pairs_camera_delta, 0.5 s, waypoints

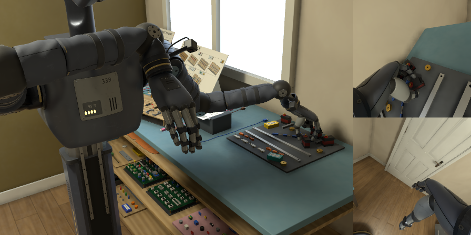R 11 38 859, 5 92 40, 50 32 -80, 96, tips 15 -12 123, 21 106 124, 4 106 125, -13 107 122, -28 104 102. L 502 76 1522, 5 92 40, -100 5 1, 31, tips 15 -24 125, 24 -70 126, 6 -69 125, -10 -40 66, -22 -39 60. Base. Camera 1544, -5 -92 -40

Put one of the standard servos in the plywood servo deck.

L: position x=+0 y=+0 z=+0 grip=-18 thumb thumb_x=+0 thumb_y=-9 thumb_z=+0 index index_x=+0 index_y=+11 index_z=+0 middle middle_x=+0 middle_y=+9 middle_z=+1 little little_x=+0 little_y=+0 little_z=+0 | base forward=+0 left=+0 turn_left=+0.0
